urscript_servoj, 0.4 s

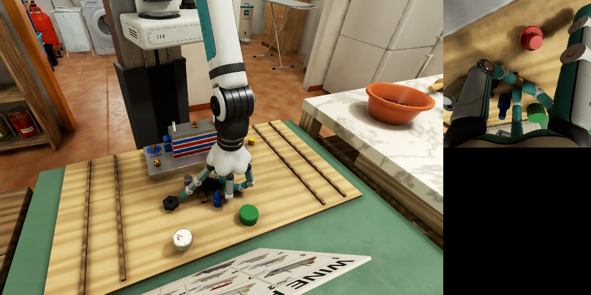R joints 11 57 92 0 31 -12, 609 -108 19, 0 0 -100, 100 2 0, 17, tips 0 -17 132, 111 -36 131, 10 13 132, -10 13 132, -111 -36 131. Torso joints 754. Base. Camera 914 -370 481, -61 48 -63, 60 80 3
servoj([0.1960, 0.9988, 1.6064, 0.0044, 0.5362, -0.2159])
rq_move(227)
set_thumb([0.000, -0.017, 0.132])
set_index([0.111, -0.036, 0.131])
set_middle([0.010, 0.013, 0.132])
set_ring([-0.010, 0.013, 0.132])
set_little([-0.111, -0.036, 0.131])
set_torso([0.754])
set_base([0.000, 0.000, 0.0000])

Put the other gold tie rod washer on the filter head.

servoj([0.1968, 0.9675, 1.6233, 0.0044, 0.5502, -0.2165])
rq_move(251)
set_thumb([0.000, -0.013, 0.130])
set_index([0.102, -0.033, 0.139])
set_middle([0.008, 0.011, 0.131])
set_ring([-0.009, 0.011, 0.131])
set_little([-0.101, -0.033, 0.140])
